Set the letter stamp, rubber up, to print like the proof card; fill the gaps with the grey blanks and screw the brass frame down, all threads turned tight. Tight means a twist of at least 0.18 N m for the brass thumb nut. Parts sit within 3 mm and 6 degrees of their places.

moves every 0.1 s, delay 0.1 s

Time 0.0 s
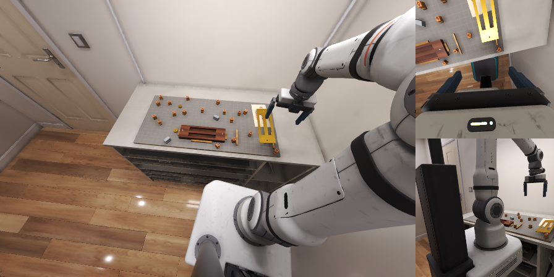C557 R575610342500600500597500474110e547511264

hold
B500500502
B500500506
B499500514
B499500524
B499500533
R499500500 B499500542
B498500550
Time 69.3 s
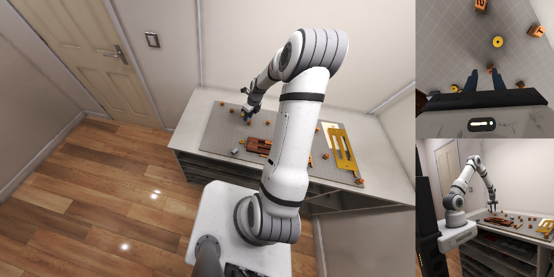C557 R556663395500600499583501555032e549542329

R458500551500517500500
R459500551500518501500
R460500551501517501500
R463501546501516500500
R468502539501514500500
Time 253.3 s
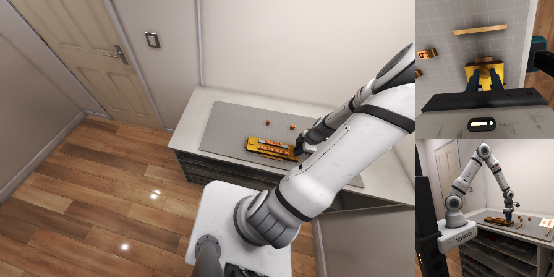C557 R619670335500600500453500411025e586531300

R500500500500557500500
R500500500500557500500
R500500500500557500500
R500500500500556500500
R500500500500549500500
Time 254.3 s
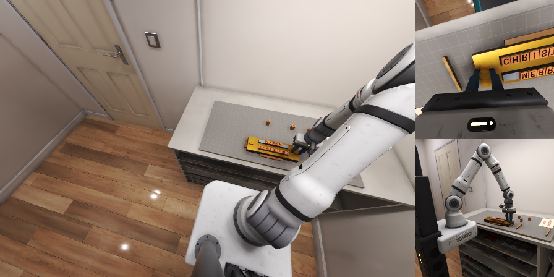C557 R619670335500600500408500540025e586531300

R500500500500500500510
R500500500500497500508
R500500500500485500500
R500500500500471500500
R500500500500457500500
R500500500500448500500
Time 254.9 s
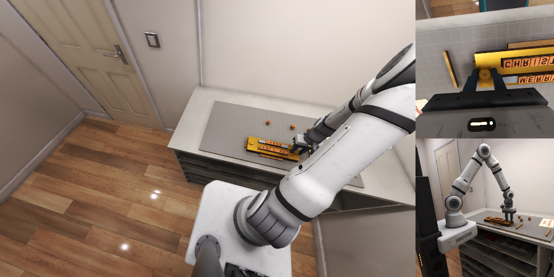C557 R619670335500600500401500512033e586531300

R500500500500444500500
R500500500500443500500
R500500499500443500500
R500500499500443500500
R500499500500443500500
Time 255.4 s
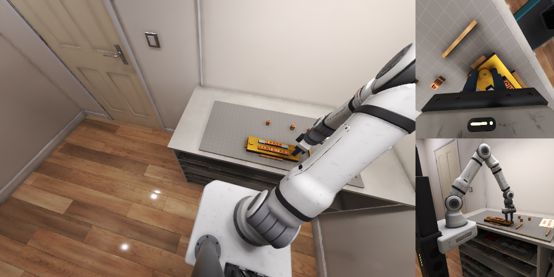C557 R619670334500600500437500422033e586531300

R500499500500443500500
R500500500500443500500
R500500500500443500500
R500500500500443500500
R500500500500442500500
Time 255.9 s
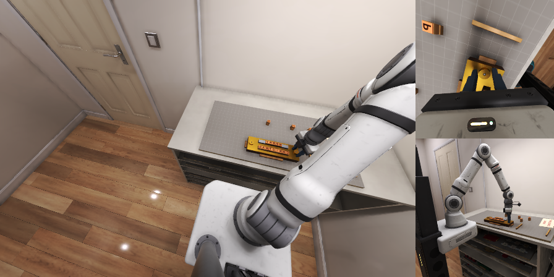C557 R619670335500600500535500406033e586531300

R500500500500442500500
R500500500500443500500
R500500500500443500500
R500500500500443500500
R500499500500443500500
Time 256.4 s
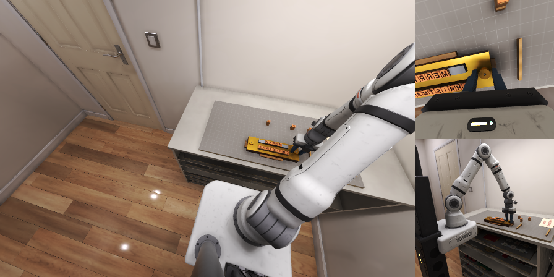C557 R619670335499600500596501473033e586531300

R500499500500443499500
R500500500500443499500
R499500499500443500500
R500500499500443500500
R500500500500443500500
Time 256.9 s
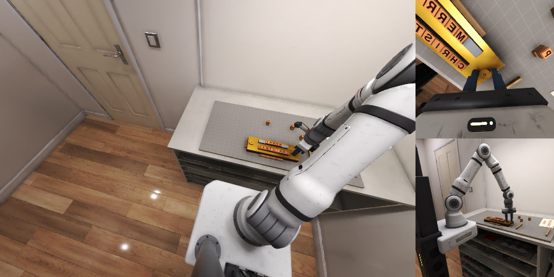C557 R619670334499600500565500576033e586531300

R500500500500443500500
R500500500500444500500
R500499500500451500500
R500499500500461500467
R500500500500478500500
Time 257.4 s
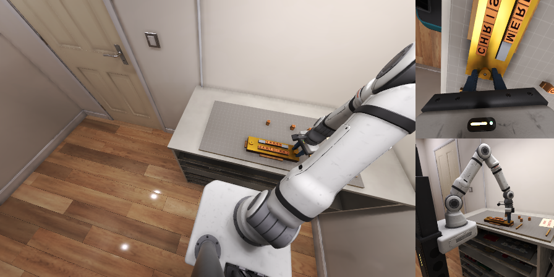C557 R619670335499600500475500597033e586531300

R500500500500495500500
R500500500500514500500
R500500500500529500500
R500500500500543500500
R500500500500552500500
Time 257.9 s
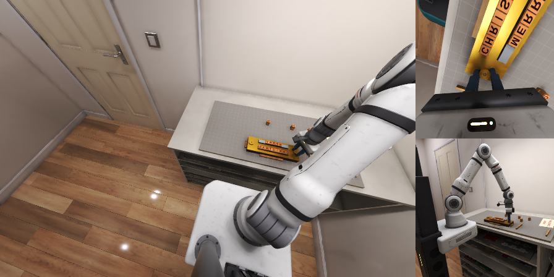C557 R619670335499600500491500600025e586531300

R500500500500557500500
R500500500500557500500
R500500500500557500500
R500500500500557500500
R500500500500557500500
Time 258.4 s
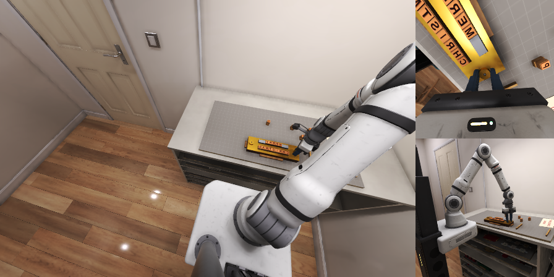C557 R619670335499600500580501560025e586531300

R500500500500557500500
R500500499500557500500
R500500499500558500500
R500500499500558500500
R500500499500557500500
